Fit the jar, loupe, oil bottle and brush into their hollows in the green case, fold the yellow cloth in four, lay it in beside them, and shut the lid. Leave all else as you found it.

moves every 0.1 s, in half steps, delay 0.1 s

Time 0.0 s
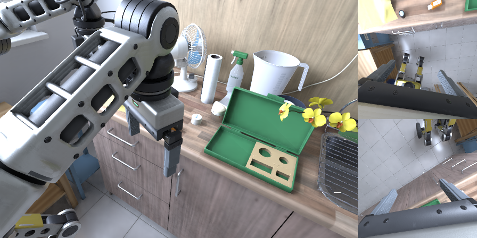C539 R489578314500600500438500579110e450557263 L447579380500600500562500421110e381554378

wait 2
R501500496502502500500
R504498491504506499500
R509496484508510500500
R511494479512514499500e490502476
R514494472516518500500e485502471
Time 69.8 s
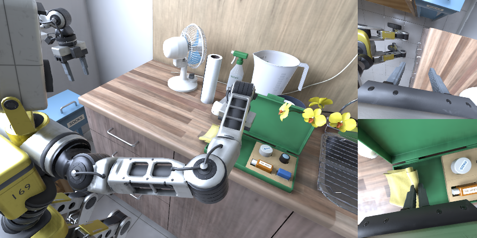C539 R558635389513597522585500448008e519598315 L404611440512599493552500585060e327569438

R532530480
R527528483
R524528486
R522526487
R513514493
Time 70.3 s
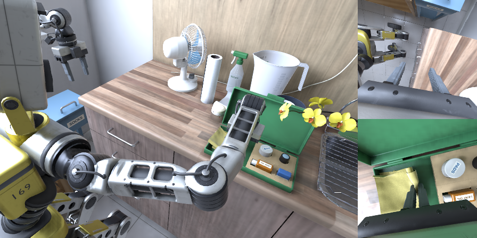C539 R566643385514597522585500448008e520602313 L404611440512599493552500585060e327569438

R503504497
hold
hold
R507500496
R513500493
R514500491
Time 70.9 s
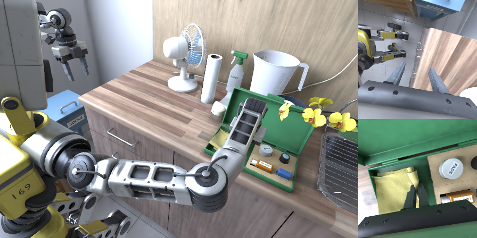C539 R567644384514597522585500448008e520603313 L404611440512599493552500585060e327569438

R513500493500500500514
R509498496
hold
R500498500
R501496498500500498500
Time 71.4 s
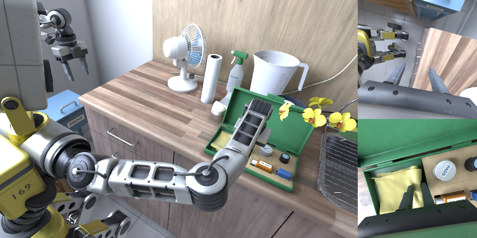C539 R570644382513597522585500448022e520603313 L404611440512599493552500585060e327569438

R509486494493500489500
R514476491487500480500
R506460492485502473500e500498498
R497452497490504474503
R485460499505516485500
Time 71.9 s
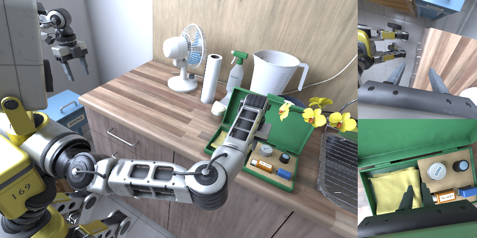C539 R572638381526595515584485448022e520602313 L404611440512599493552500585060e327569438

R474472504522530499505
R469482507535542508500
R465484510540546513504
R465484510542548515500
R465484508544548514503
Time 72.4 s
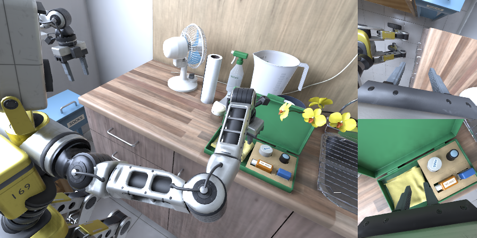C539 R565631382533591525565497424032e519606306 L404611440512599493552500585060e327569438

R465486508544548514500
R467484508542548515503
R469482507543548517500
R471482509545548518504
R479482509546544520500
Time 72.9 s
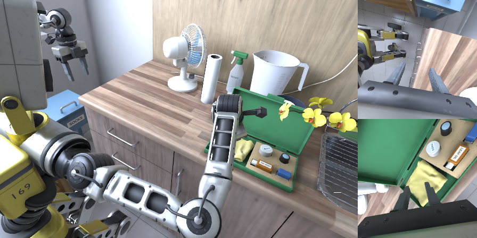C539 R556626384538581545524538411038e516614298 L404611440512599493552500585060e327569438

R489482507545542524505
R502482508546538530500
R508482508547534532505
R516480509547532534500e491524488
R518478508549530534505e491526490
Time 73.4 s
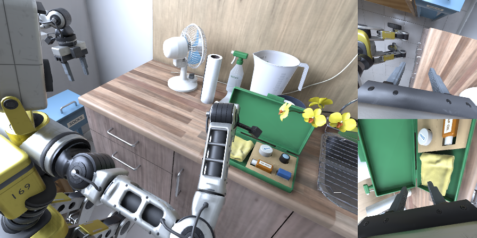C539 R554621386540567562479573435052e513620293 L404611440512599493552500585060e327569438

R521478510549528534500e491524490
R522478507549528534505e492520492
R522480507549530536500e492520492
R520478506549530536505e492520494
R522478505547530534500
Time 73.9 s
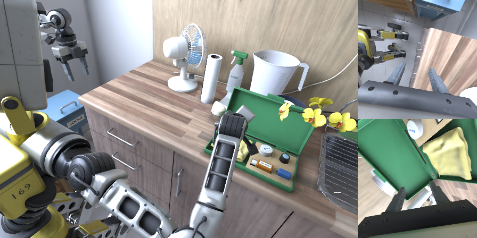C539 R560615388541548578441579483062e511626290 L404611440512599493552500585060e327569438

R526476506547528534506
R536476512549526536500
R548472520550522538505
R563468531550516538500
R575466538552512539505
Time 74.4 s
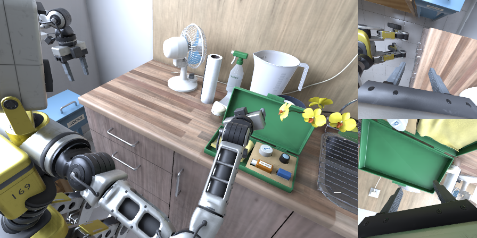C539 R569608391549526583420550531078e511627290 L404611440512599493552500585060e327569438

R577466538550510538500
R571468533543508533500
R555474526532508523500
R537484518522506515500
R518492508512502509500
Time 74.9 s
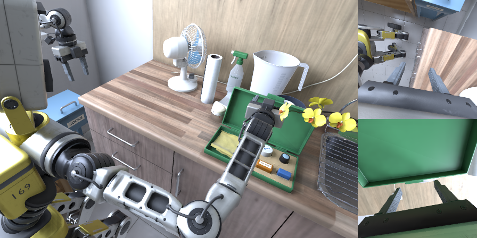C539 R587600401551506586414506551083e516615298 L404611440512599493552500585060e327569438

R507498503505500503503
hold
hold
hold
hold
R509500514500500500496
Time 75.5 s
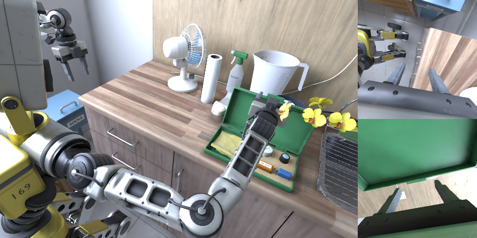C539 R590599402552504585415500552086e517613300 L404611440512599493552500585060e327569438

R517500531500500500492
R521502536
R521502530
R514502517
hold
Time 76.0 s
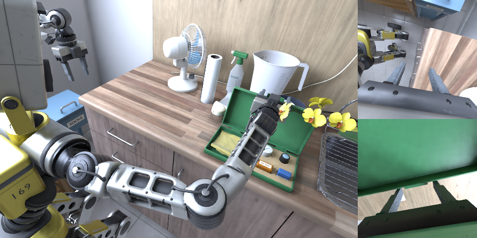C539 R594599408552504586414500552078e519609307 L404611440512599493552500585060e327569438

R500498500
R500498500500502500476
R500500500
hold
hold
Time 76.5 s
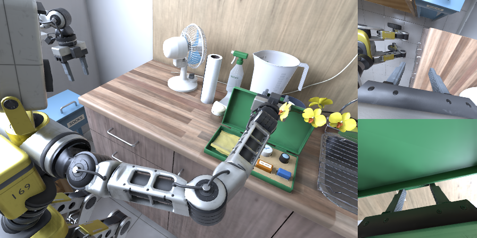C539 R594599409553504585415500553060e519608308 L404611440512599493552500585060e327569438

hold
hold
R489494480501498498500
R475490456503498497500
R462490435503500497500
R456494424503500497500
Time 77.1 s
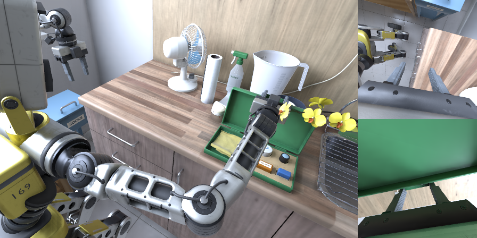C539 R591597403552501586414500552060e518611303 L404611440512599493552500585060e327569438

R452506419
R452516417
R452528419
R455538422e449580456
R457548428496500501500e444578462
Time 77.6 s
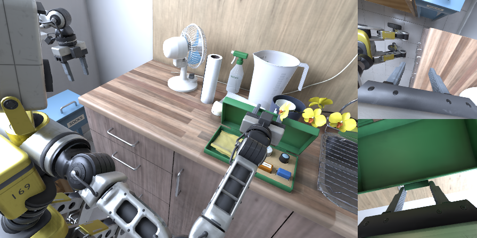C539 R579599384552499586414500552060e508630287 L404611440512599493552500585060e327569438

R459558431495500503500e441570467
R463568439495500503500e438564471
R469576446495500503504e437558476
R473582455493500504500e438550482
R479584462491500504500e445540486
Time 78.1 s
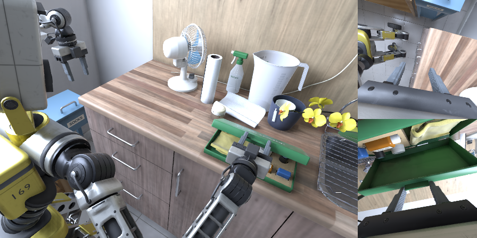C539 R568614366552502586414500552060e492649278 L404611440512599493552500585060e327569438

R486574475491500504500e457530492
R490562484493500504500e468524495
R496550491e477516497
R497542495e480504492
R497532497e486496491
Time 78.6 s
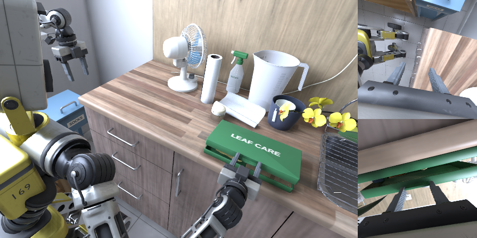C539 R564633359551508585414500552060e481658276 L404611440512599493552500585060e327569438

R500524498e490496492
R500514498498500500500
R500504500
hold
hold
R500500500500500500520
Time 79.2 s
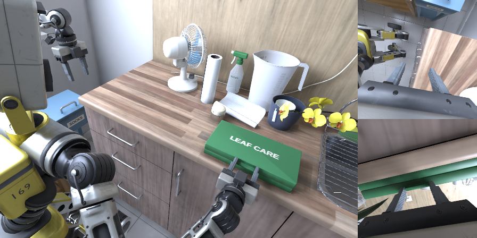C539 R563637359551508585414500552060e478657275 L404611440512599493552500585060e327569438

hold
hold
hold
R493494489498500500500e493488487
R483482469e480476474
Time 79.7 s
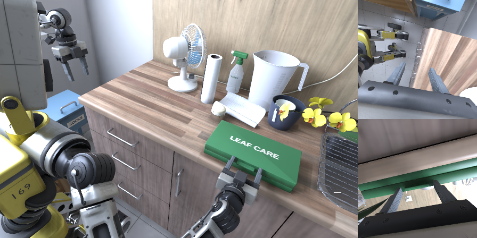C539 R563637359551508585414500552080e478657275 L404611440512599493552500585060e327569438

R473466455495500503513e472468468
R468450450489502507500e476460469
R471446455486502509520e485460473
R477452464487500507500
R487468478493500506500
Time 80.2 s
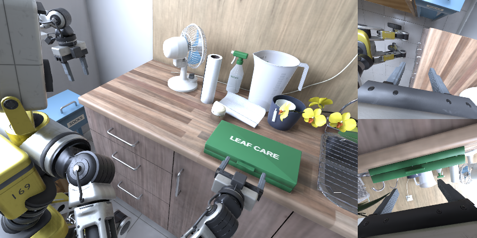C539 R557629349552515584415500553100e472649267 L404611440512599493552500585060e327569438

R496486491497500503500
R500498498
hold
hold
hold
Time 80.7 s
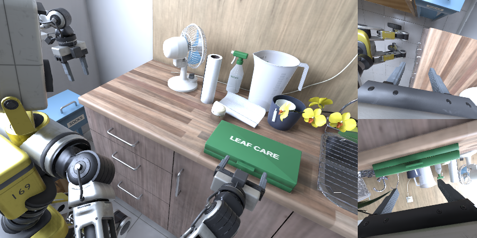C539 R555623345551521583415500552100e472645266 L404611440512599493552500585060e327569438

hold
hold
hold
hold
hold
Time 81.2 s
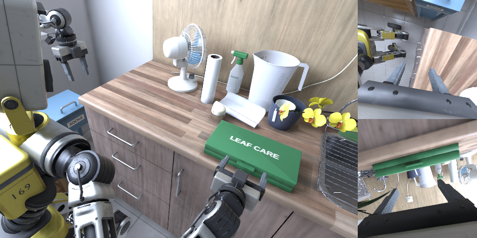C539 R555623345551521583415500552100e472645266 L404611440512599493552500585060e327569438

done
